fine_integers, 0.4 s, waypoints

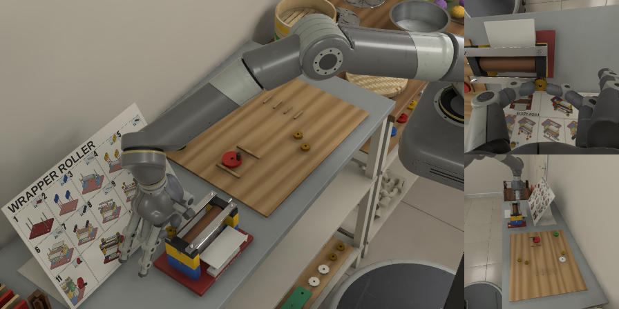R 564 474 143, -6 -10 -99, 23 97 -11, 17, tips 0 -23 158, 30 111 168, 0 17 158, -30 114 166. Base. Camera -48 1265 1397, 34 -61 -71, -88 -47 -2
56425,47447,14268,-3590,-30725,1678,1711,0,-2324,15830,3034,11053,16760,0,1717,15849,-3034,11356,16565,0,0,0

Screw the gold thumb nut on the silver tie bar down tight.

56327,47510,14068,-16303,-26848,1953,205,0,-1528,15439,3034,10321,17201,0,894,15574,-3034,10239,17193,-5,1,2
